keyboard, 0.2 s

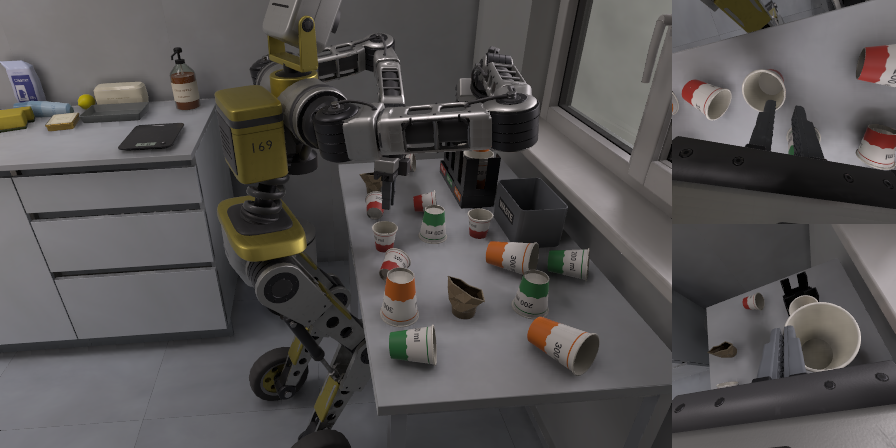R 330 408 1234, -1 66 75, 100 6 -4, 3. L 107 580 1065, -5 99 -12, 36 13 92, 20. Base. Camera 1431, -2 51 86, 100 4 0

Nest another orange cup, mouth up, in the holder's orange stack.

R> d2 f9 w16 i2 q1 l2 x3
